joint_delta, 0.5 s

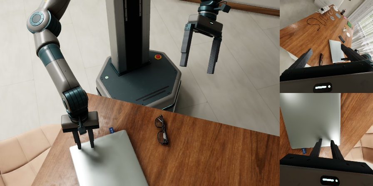R joints 47 51 -50 60 -116 76 -157, 650 -588 791, 8 -3 -100, -35 -94 0, 38. L joints 83 12 -87 93 -133 53 -84, 734 -167 1091, 57 -53 -63, -13 -81 57, 128. Torso joints 786. Camera 1321 -711 1901, -56 30 -77, 48 88 -1

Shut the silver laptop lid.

R471617542725539586603579 L500501500501499500501500 T501
